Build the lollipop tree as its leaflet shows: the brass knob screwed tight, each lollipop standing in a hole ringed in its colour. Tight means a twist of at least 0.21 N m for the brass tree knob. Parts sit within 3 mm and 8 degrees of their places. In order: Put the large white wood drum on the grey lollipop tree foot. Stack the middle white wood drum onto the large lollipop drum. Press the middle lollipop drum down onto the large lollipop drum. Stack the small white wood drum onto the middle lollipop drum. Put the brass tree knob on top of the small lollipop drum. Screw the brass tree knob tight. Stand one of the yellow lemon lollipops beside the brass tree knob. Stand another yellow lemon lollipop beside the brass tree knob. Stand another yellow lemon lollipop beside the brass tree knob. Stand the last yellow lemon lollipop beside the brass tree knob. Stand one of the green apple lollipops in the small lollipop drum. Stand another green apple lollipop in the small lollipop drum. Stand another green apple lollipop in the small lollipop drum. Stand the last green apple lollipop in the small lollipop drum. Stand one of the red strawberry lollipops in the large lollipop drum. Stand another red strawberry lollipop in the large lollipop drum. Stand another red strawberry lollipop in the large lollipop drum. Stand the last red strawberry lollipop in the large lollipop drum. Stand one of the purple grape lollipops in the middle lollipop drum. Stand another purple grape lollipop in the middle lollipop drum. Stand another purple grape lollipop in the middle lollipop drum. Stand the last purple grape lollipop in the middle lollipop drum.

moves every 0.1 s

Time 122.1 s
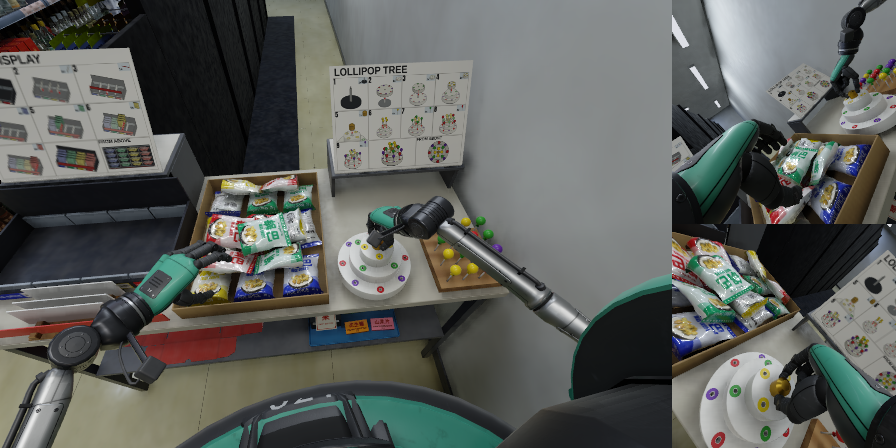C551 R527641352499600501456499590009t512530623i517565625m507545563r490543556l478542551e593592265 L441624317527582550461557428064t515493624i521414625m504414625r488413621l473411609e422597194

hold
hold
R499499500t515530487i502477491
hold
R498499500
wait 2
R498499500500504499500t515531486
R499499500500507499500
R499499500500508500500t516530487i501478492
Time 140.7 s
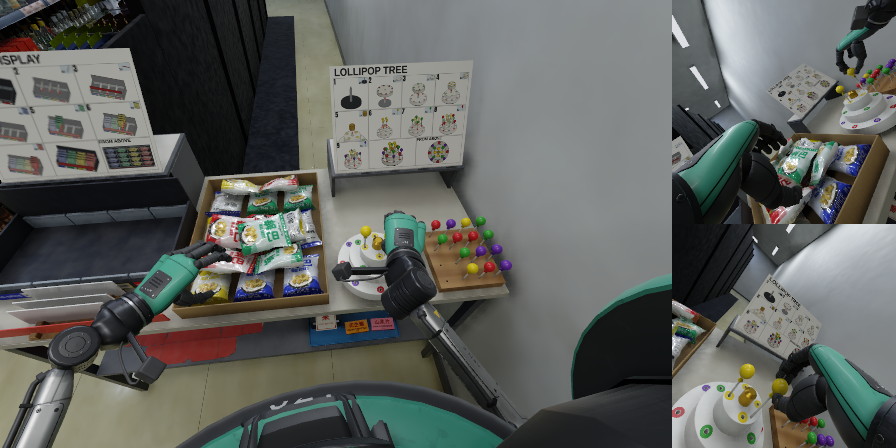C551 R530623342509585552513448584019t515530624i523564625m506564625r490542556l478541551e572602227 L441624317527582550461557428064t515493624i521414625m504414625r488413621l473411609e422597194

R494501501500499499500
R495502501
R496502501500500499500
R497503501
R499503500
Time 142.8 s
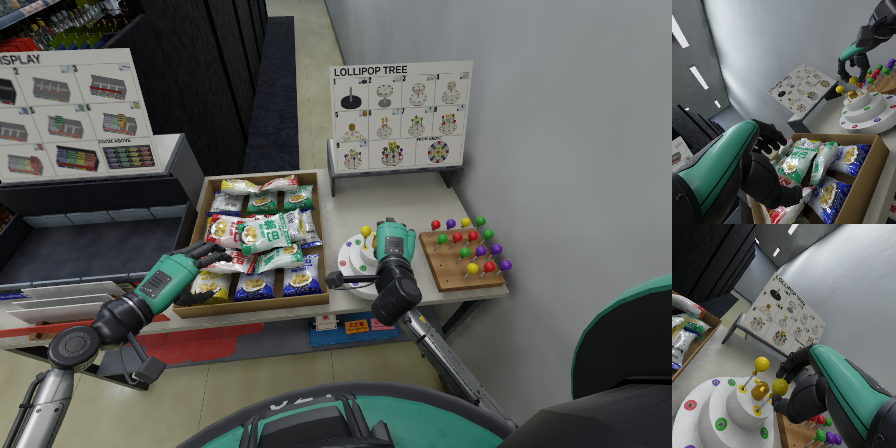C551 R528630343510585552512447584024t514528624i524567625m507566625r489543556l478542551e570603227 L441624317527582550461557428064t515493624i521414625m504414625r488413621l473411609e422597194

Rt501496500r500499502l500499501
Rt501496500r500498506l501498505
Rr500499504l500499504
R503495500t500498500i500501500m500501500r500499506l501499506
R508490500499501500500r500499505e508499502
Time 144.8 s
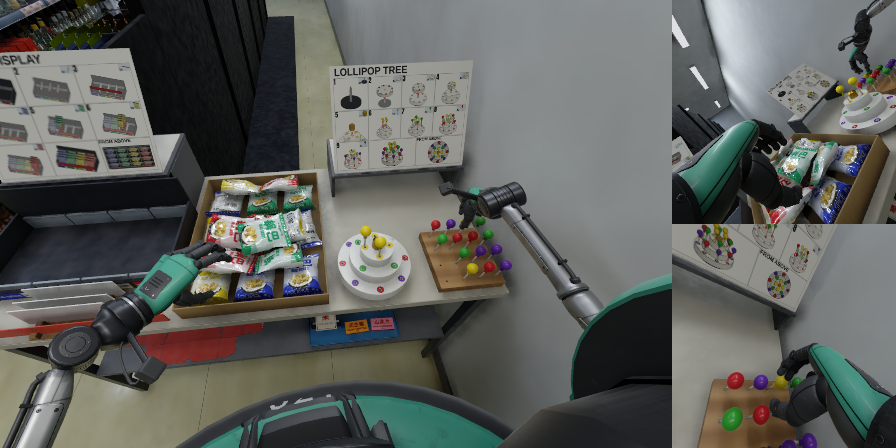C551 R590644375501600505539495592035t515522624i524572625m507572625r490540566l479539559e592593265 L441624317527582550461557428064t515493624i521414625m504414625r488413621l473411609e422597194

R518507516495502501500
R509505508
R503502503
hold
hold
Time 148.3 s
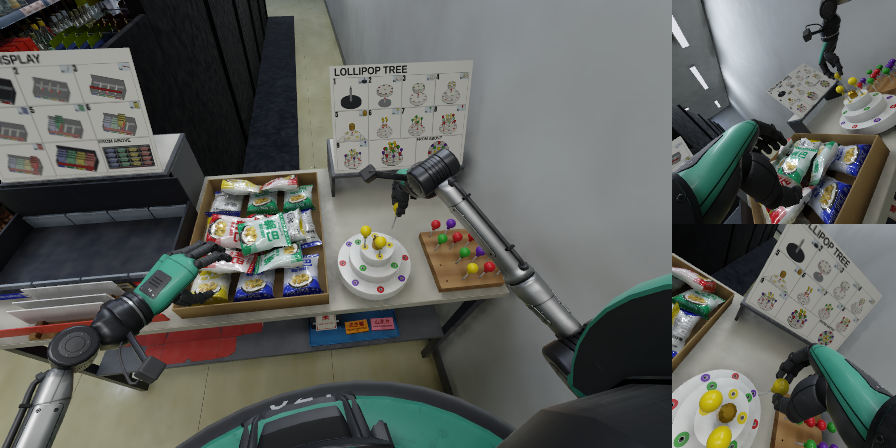C551 R536621363500600501509499600019t515530623i523565625m506565625r490542556l478541551e582596271 L441623317527582550461557428064t515493624i521414625m504414625r488413621l473411609e422597194

R469498491499495501500
R479501494499496501500
R490502497
hold
hold
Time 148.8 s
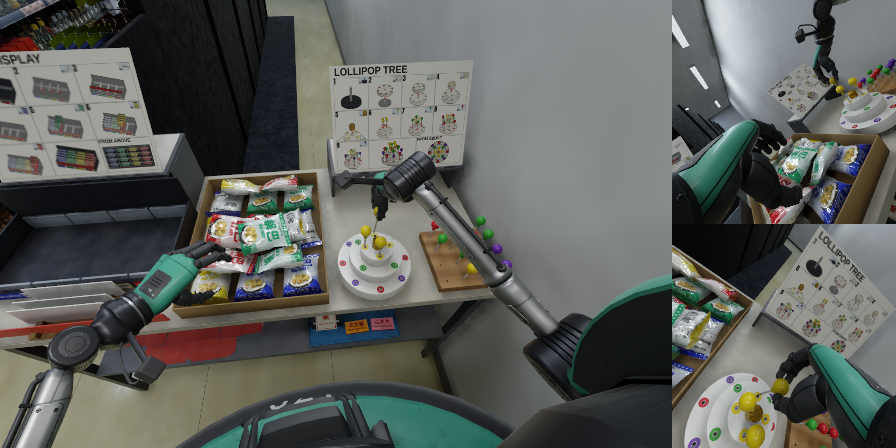C551 R526621360499600500503500600019t515530623i523565625m506565625r490542556l478541551e578597272 L441623317527582550461557428064t515493624i521414625m504414625r488413621l473411609e422597194

hold
hold
R500501500501500499500
R499503499502500497500
R499505498502499496500
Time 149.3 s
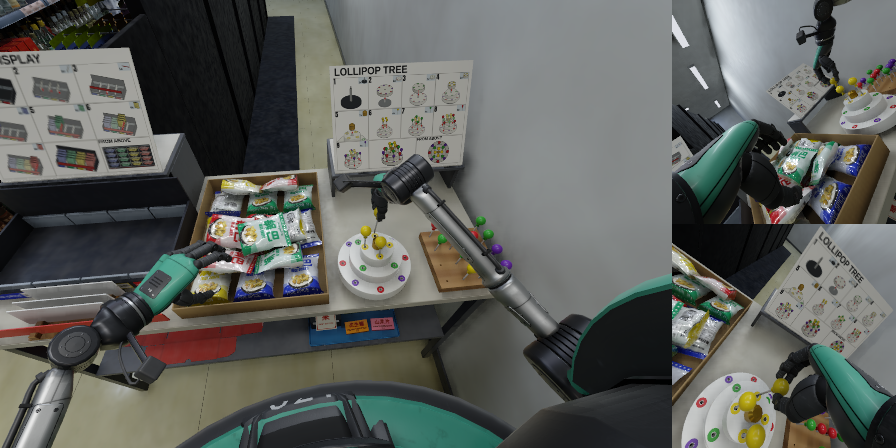C551 R526622360502600502503498600019t515530623i523565625m506565625r490542556l478541551e578597271 L441623317527582550461557428064t515493624i521414625m504414625r488413621l473411609e422597194

R499506499502499496500
R500506500
R500504500
R500503500
R500502500
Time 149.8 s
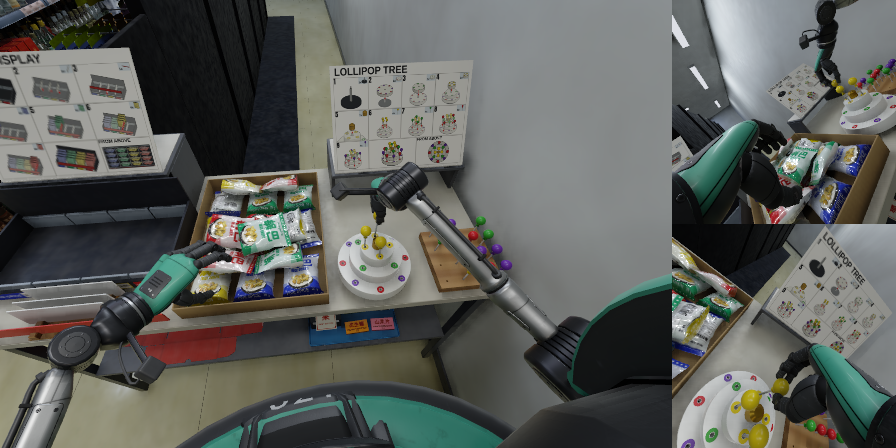C551 R526624360505600503502497600019t515530623i523565625m506565625r490542556l478541551e578598271 L441623317527582550461557428064t515493624i521414625m504414625r488413621l473411609e422597194

R500503500
R500503500
R500503500
R500504499
R500505499t499511497i499494499m500494498r499501499
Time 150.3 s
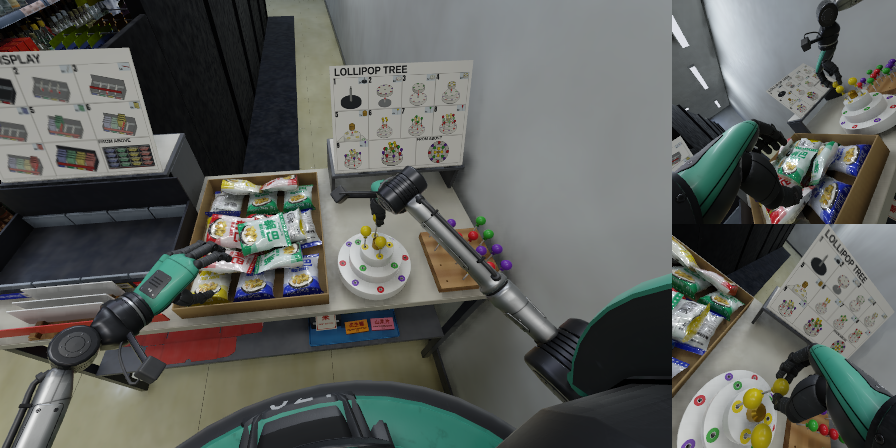C551 R526626359505600503502497600019t515530623i523565625m506565625r490542556l478541551e578598270 L441623317527582550461557428064t515493624i521414625m504414625r488413621l473411609e422597194

R500506500
R500506500
R500506500t500508498i500496499m500495498
R500504500t501503499i500499499m500498499
R500502500t501500500i500501500m500501500
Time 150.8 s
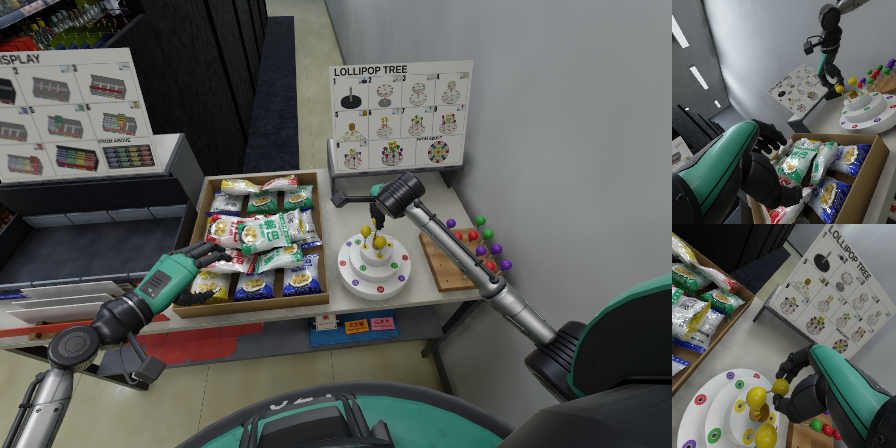C551 R526629360505600503502497600020t514529624i524565625m506565625r490543556l478541551e578598269 L441623317527582550461557428064t515493624i521414625m504414625r488413621l473411609e422597194

Rt501499500i500502500
Rt500498500i500502500m500502500
Rt500498500i500503500m500503500
R500500500t500497500i500503500m500503500
Rt500497500i500503500r500499502l500499501
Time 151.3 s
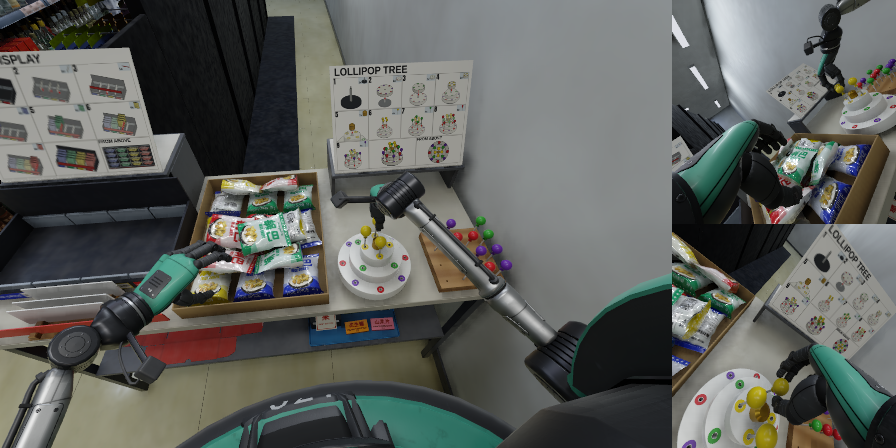C551 R526629360505600503502497600027t514526624i524569625m506569625r490543556l478541551e578598269 L441623317527582550461557428064t515493624i521414625m504414625r488413621l473411609e422597194

Rt501497500m500502500r500498506l501498505
Rt501497500r500499505l500499504
Ri500501500r500499503l501498504
Rt500499501r500500502l501499504
R500498499t500498501i500502501m500501501r500500502l501500504
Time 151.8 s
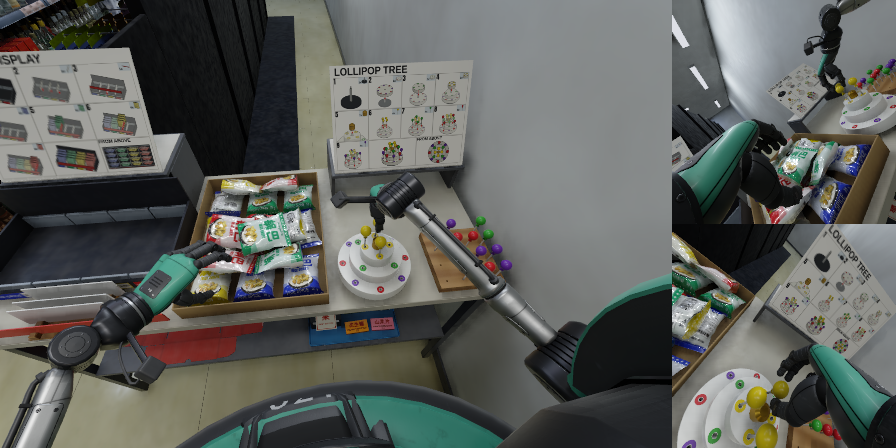C551 R526629360505600503502497600033t515523624i524570625m506571625r490541562l479539557e578598269 L441623317527582550461557428064t515493624i521414625m504414625r488413621l473411609e422597194

R502490499r500500502
R506484498i500501500m500501500r500500502l500500502
R515489496503502502500r500500502e516496492
R527500491505504505500r500500502
R538509487507505507500
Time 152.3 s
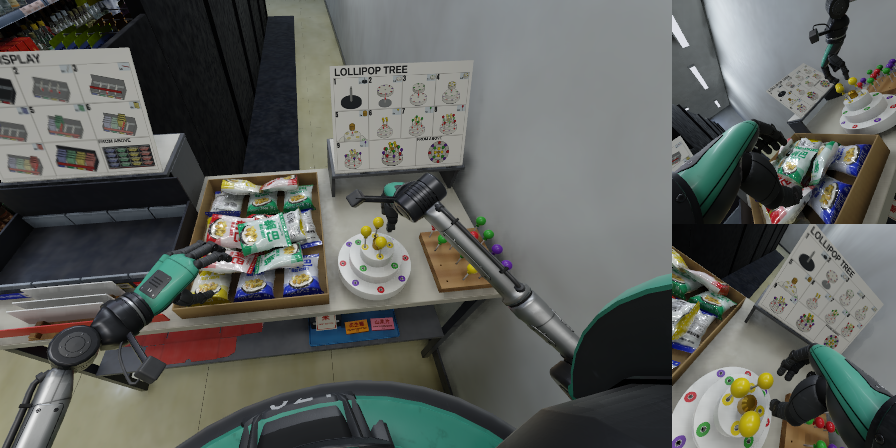C551 R534626357500600508506492599035t515522625i524572625m506572625r490541565l478539560e584597265 L441624317527582550461557428064t515493624i521414625m504414625r488413621l473411609e422597194

R545512485509505508500r500499501
R549513484510505508500r500499501
R549514483509505508500
R549514483509506508500
R549514484509506508500
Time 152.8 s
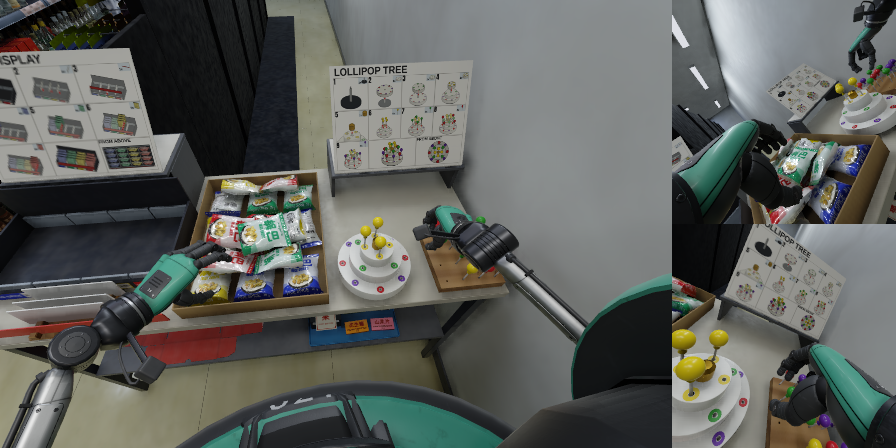C551 R559633349487596526517477596035t515522625i524572625m506572625r490540566l478539560e600590240 L441624317527582550461557428064t515493624i521414625m504414625r488413621l473411609e422597194

R548514484509506508500
R548514484509506508500
R547514485509505508500
R543513486509505507500
R535513488507504506500
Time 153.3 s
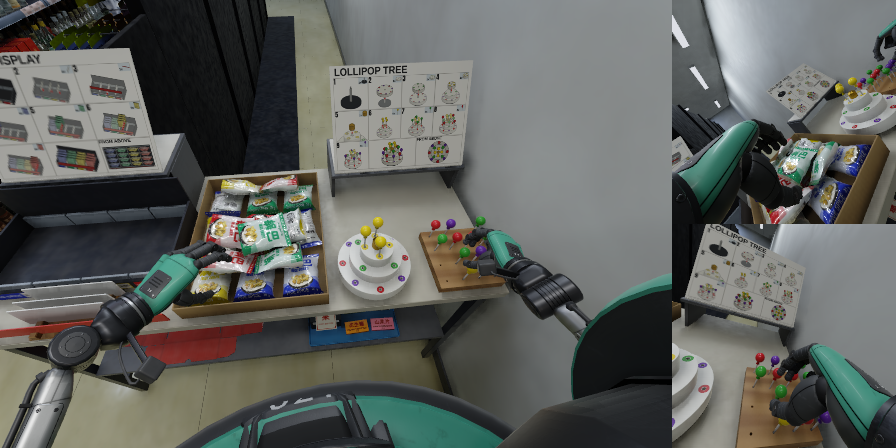C551 R582639342477588542530465589035t515522625i524572625m506572625r490540566l478539560e601583221 L441623317527582550461557428064t515493624i521414625m504414625r488413621l473411609e422597194

R525514491505504505500
R515515495503502503500
R507516498
R502511500
R500505500
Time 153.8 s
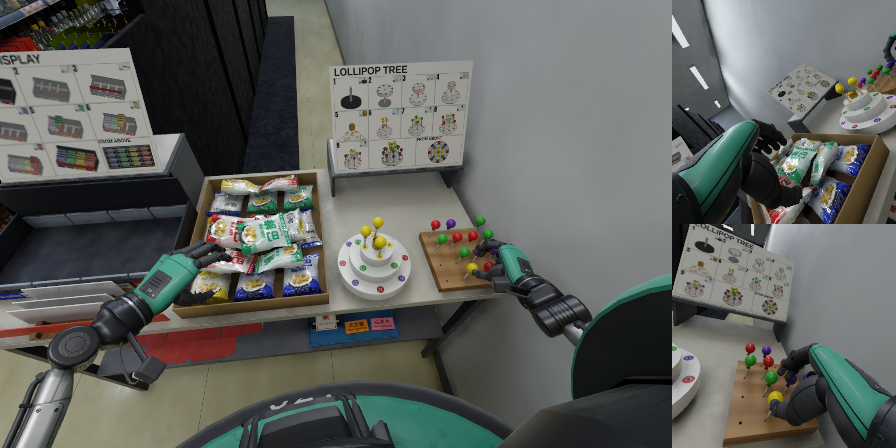C551 R588646340475585546533463587035t515522625i524572625m506572625r490540566l478539560e599584218 L441624317527582550461557428064t515493624i521414625m504414625r488413621l473411609e422597194

hold
hold
hold
R500507500
R500515500
R500516500
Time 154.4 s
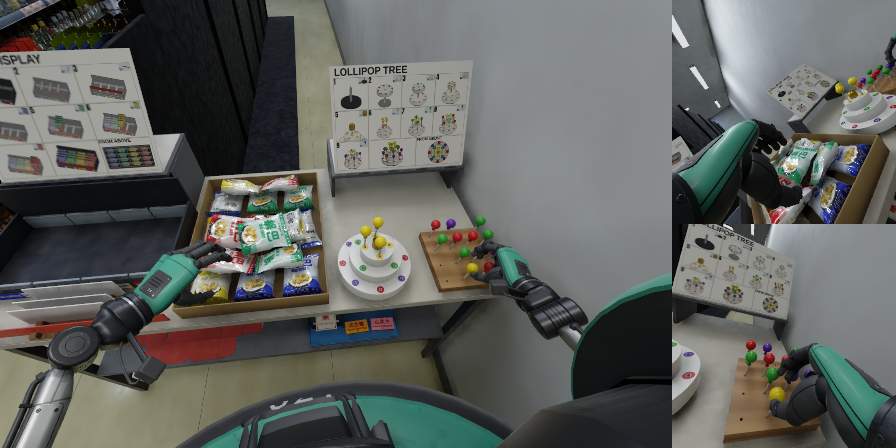C551 R588649340475585546533463587035t515522625i524572625m506572625r490540566l478539560e598586219 L441624317527582550461557428064t515493624i521414625m504414625r488413621l473411609e422597194

R500511500t500504500i500498500m500498500
R500507500t500509500i500492500m500492500
R500504500t500512500i500489500m500488500
Rt500502499i500499500m500499500
Rt501507498i499499499m500499499r500500499l500501499
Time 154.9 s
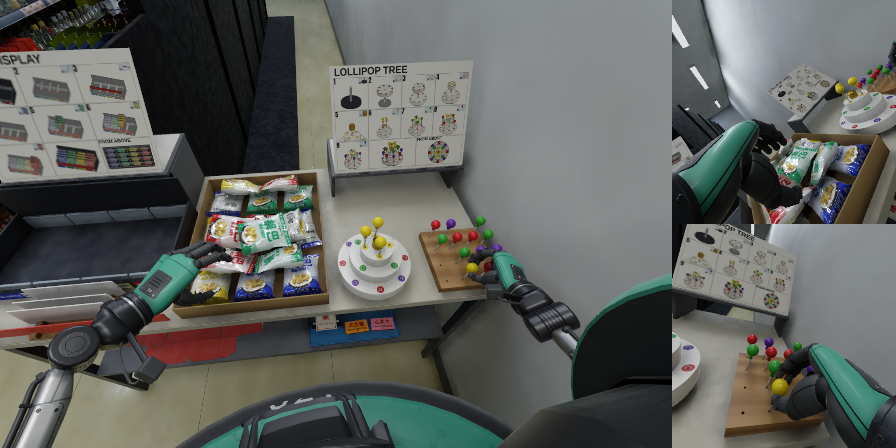C551 R588653340475585546533463587021t515529625i524565626m506565626r490540566l478539560e596587220 L441624317527582550461557428064t515493624i521414625m504414625r488413621l473411609e422597194

Rt501512496i499497498m500497497r500500497l501500497
Rt501514496i499493498m500493497
R500498500t501512497r500500497l501501497
R500489500r500500497l501501497
R499479500
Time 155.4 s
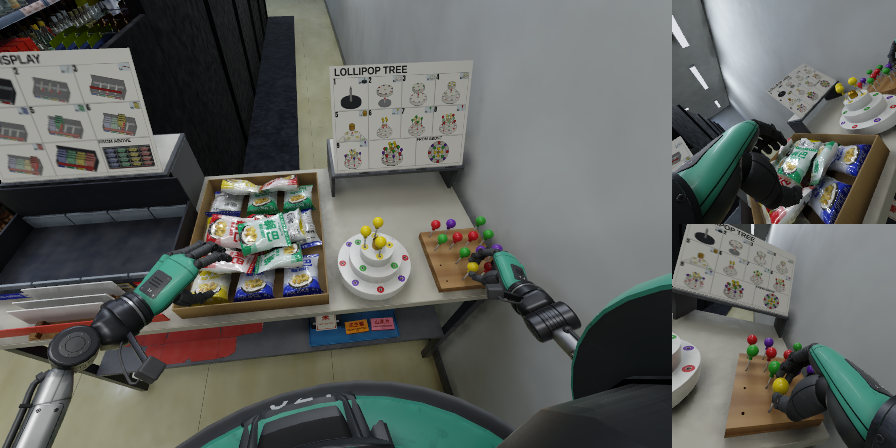C551 R588651340475585546533463587019t515531624i524565625m506565624r490540562l479540556e597587219 L441624317527582550461557428064t515493624i521414625m504414625r488413621l473411609e422597194

R496472501500499500500r500500497l500500498
R489471503500498500500r500501497l500500498
R477474506500495500500
R466479509500493500500r500501498l500501498
R458481510500491500500
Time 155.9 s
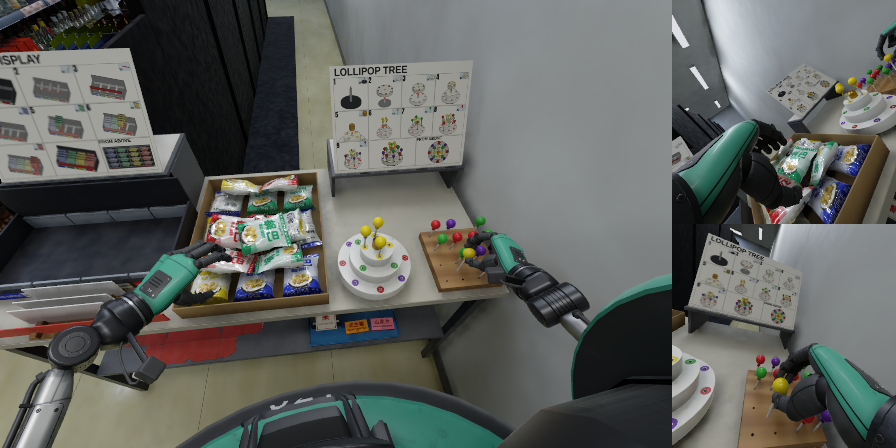C551 R579638342473586544527463589019t515531624i524565625m506565624r490541558l479540553e601583219 L441624317527582550461557428064t515493624i521414625m504414625r488413621l473411609e422597194

R454481511500490500500e510499519
R453480511500489500500t500511497r500501498l500501499
R453480512501489501500
R453480512501489501500
R454480511500490500500r499502499
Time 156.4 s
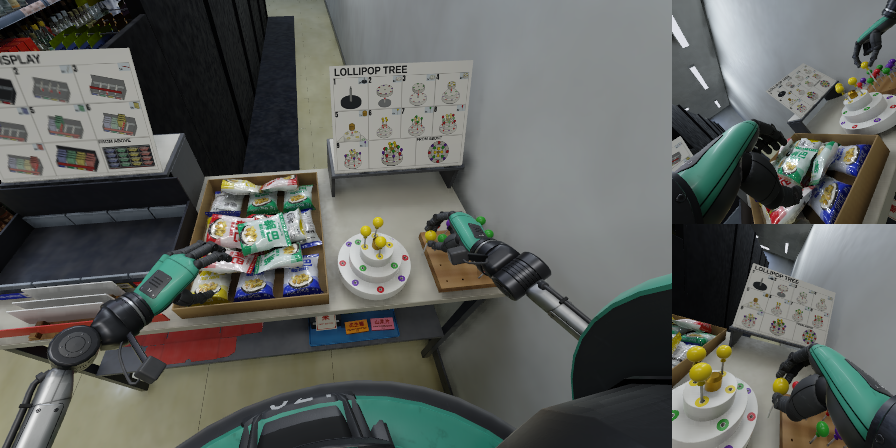C551 R554628348465585539510463592019t515531624i524565625m506565624r490542556l478542551e605584231 L441623317527582550461557428064t515493624i521414625m504414625r488413621l473411609e422597194

R457481510500491500500
R460483509500491500500
R470489507500493500500
R482494505500495500500
R492498502
